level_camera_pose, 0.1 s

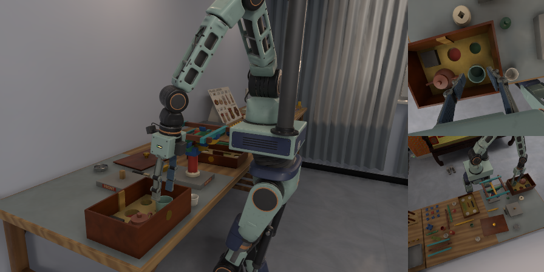R -114 378 794, -12 99 6, 42 -1 91, 62. Base. Camera 1273, 1 25 97, 100 -3 0
R472594448488599506542499591062 B500500500

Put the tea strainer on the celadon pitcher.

R465589452488599505543500590062
